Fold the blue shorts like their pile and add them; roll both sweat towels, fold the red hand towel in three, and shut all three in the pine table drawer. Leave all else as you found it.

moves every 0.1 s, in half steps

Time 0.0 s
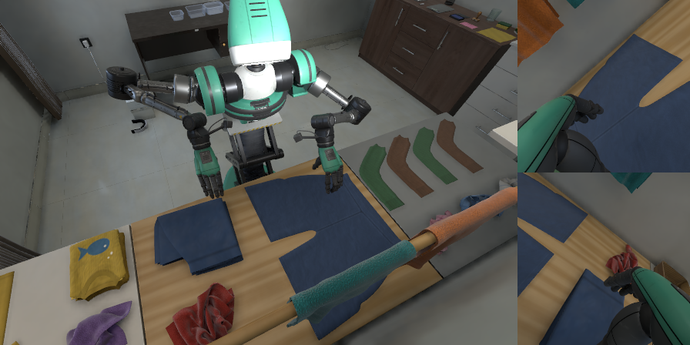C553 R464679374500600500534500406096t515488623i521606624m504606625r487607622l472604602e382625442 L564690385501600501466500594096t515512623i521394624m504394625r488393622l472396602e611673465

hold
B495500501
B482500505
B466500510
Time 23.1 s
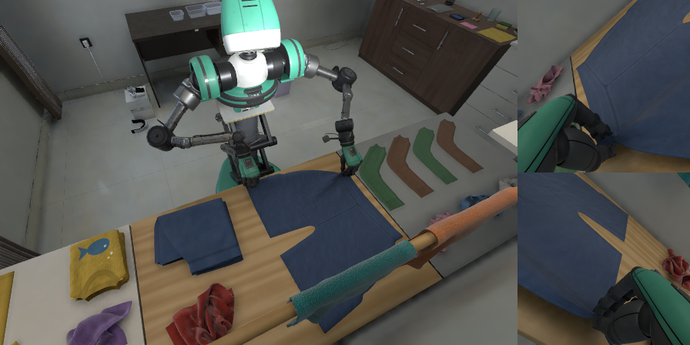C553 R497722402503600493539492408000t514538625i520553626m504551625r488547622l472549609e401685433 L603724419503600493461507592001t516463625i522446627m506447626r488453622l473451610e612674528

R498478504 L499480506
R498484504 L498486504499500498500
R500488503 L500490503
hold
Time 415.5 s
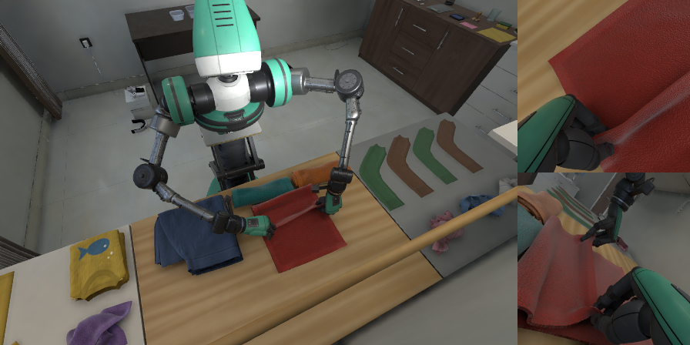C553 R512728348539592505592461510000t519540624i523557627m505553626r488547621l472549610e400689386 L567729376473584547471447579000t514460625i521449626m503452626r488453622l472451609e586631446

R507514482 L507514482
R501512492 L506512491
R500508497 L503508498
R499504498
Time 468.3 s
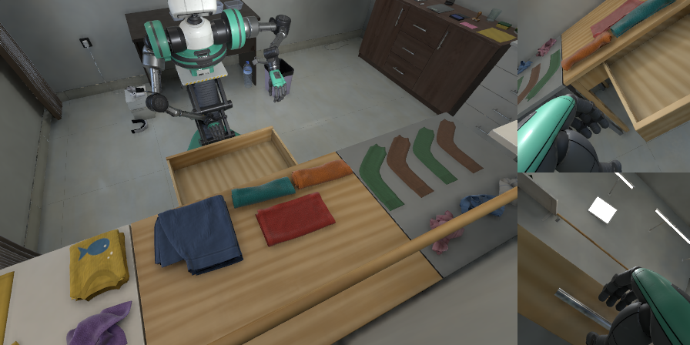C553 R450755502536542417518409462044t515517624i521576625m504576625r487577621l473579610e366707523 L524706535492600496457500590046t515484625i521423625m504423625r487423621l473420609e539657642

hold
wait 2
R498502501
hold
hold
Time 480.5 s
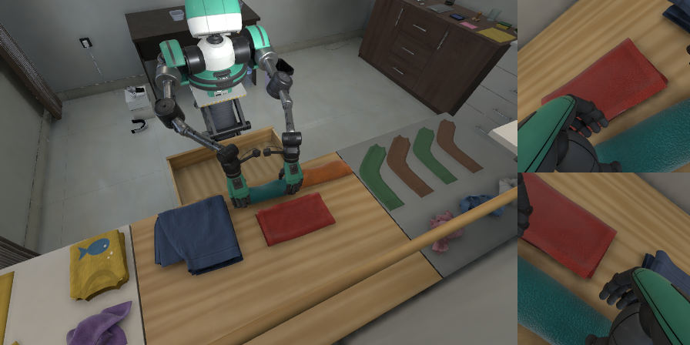C553 R487715382499596529532527409051t515514624i521580625m504580625r487580621l473582610e413662445 L530716395483596522467473591050t515486625i521420626m504420626r487421621l473418609e527659491

R503554510497504500500 L499558506497504500500i500499500
R502540509 L499544506
R499528506 L498528504
R498520501 L500518503
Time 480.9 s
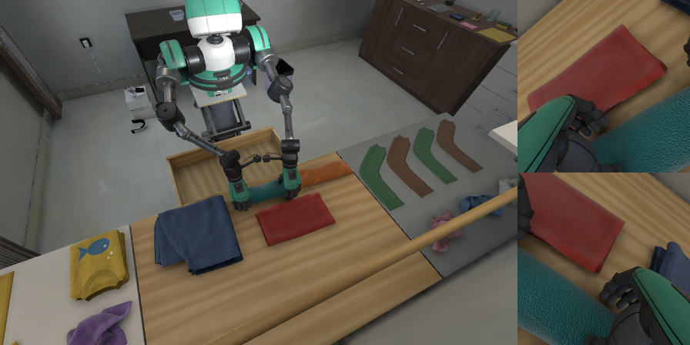C553 R487724383500596527531526409051t515514624i521580625m504580625r487581621l473582610e413666446 L530725396483596522469474592052t515487625i521420626m504420625r487419621l473417609e527665492

R498520501 L500518503
R498518501 L498520501
R500518503 L498520501
hold
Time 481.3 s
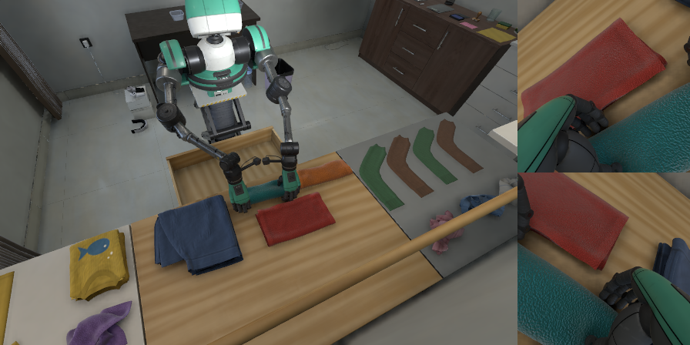C553 R487728384500596528531526409052t515513624i521580625m504580625r487581621l473582610e413668446 L530729396483596522469474591052t515487625i521420626m504420625r487419621l473417609e526666492

R500506500 L500504500
hold
hold
Rt499504500i500498500m500498500r500497500l500499500 Lt500497500i500503500m500503500r500503500l500503500
Rt499506500i500495500m500495500r500495500l500497500 Lt500495500i500505500m500505500r500505500l500505500
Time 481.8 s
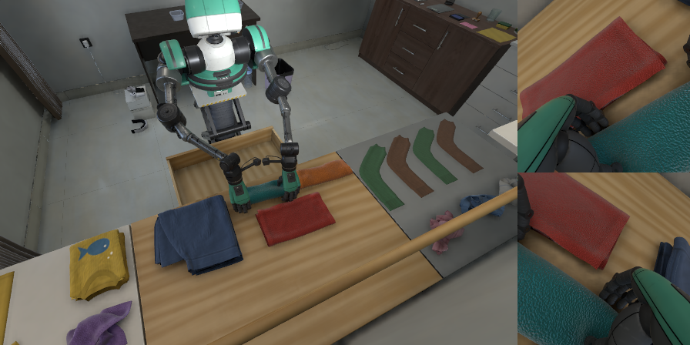C553 R487729384500596528531526409052t516512624i521580625m504580625r487580621l473582610e413668446 L530730396483596522469474592051t515486625i521420626m504421625r487420621l473418609e526666492

Li500505500l500505500
Ri500495500m500495500r500495500l500497500 Lt500495500i500506500m500505500r500505500l500505500
Rt499505500i500496500m500495500r500495500l500497500 Li500506500m500505500r500505500l500505500
Ri500496500r500495500l500497500 Lt500495500i500506500m500505500r500505500l500505500
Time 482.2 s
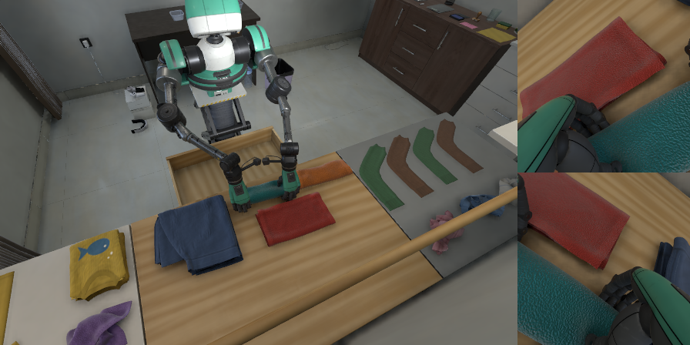C553 R487729384500596528531526409044t516515624i521574625m504573625r487574621l473579610e413668446 L530730396483596522469474592042t515485625i521427626m504427625r487426621l473424609e526666492

Rt499505500i500496500m500496500r500495500l500497500 Lt500495500i500507500m500505500r500505500l500505500
Rt499505500i500496500m500496500r500495500l500497500 Lt500494500i500507500m500505500r500505500l500505500
Rt499506500i500496500m500496500r500495500l500497500 Lt500493499i500507499m500505500r500505500l500505500
Ri500496500m500496500r500495500l500497500 Li500507499m500505500r500505500l500505500
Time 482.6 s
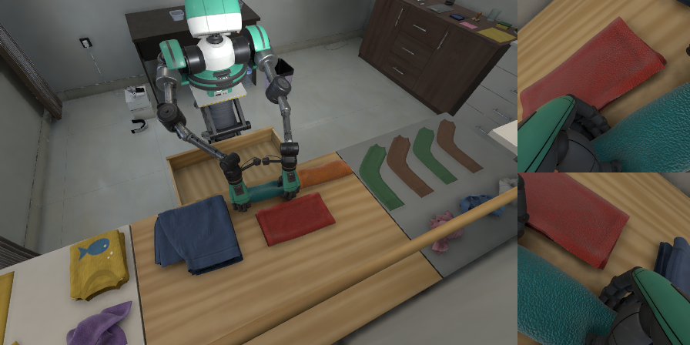C553 R487729384500596528531526409037t516516625i521569625m504568625r487568621l473575610e413668446 L530730396483596522469474592034t515483625i521435626m504433625r487432621l473431609e526666492

Rt499507499i500496500m500496500r500495500l500496500 Lt500498499i500506499m500505500r500505500l500505500
Ri500496500m500496500r500495500 Li500505500m500505500r500505500l500505500
Rt500503499i500496500m500495500r500495500l500496500 Li500505500m500505500r500505500l500505500
Ri500496500m500495500r500495500l500495500 Li500505500m500505500r500505500l500505500
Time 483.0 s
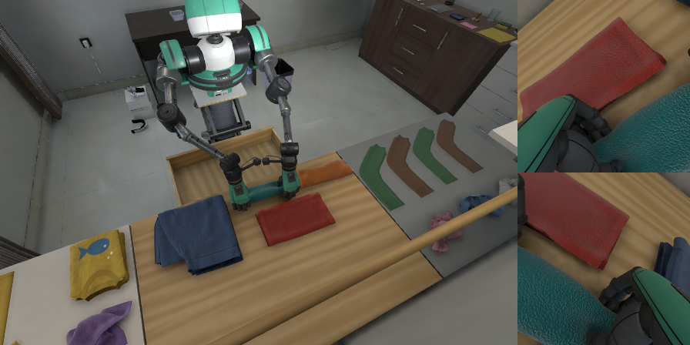C553 R487729384500596528531526409031t515518624i521565625m504564625r487562622l473571610e413668446 L530730396483596521469474592030t516484624i521440626m504438626r487438622l473437609e526666492

Ri500495500m500495500r500495500 Li500506500m500506500r500505500l500505500
Rt499502500i500495500m500495500r500495500l500495500 Li500507499m500506499r500505500l500505500
Ri500495500m500495500r500495500l500495500 Li500507499m500506499r500505500l500505500
Ri500494500m500494500r500495500l500494500 Li500508499m500506499r500505500l500505500
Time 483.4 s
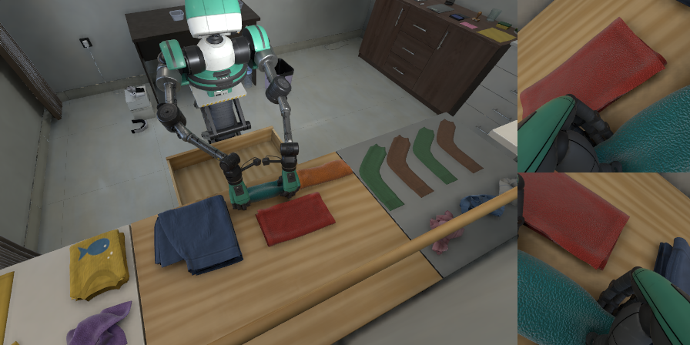C553 R487729384500596528531526409028t516517624i521561626m504559626r487556622l473565610e413668446 L530730396483596521469474592026t515485624i522445626m504444625r487444622l472443609e526666492

R498504501i500494499m500494499r500494500l500494500 Lm500505500r500505500l500505500
Ri500493499m500494499r500494500l500494500 Li499507498m500505500r500505500l500505500
Ri500493499m500494499r500494500l500494500 Li499506498m501506500r500506500l500505500
Rm500495500l500494500 Lt500492500i499503499m501502499
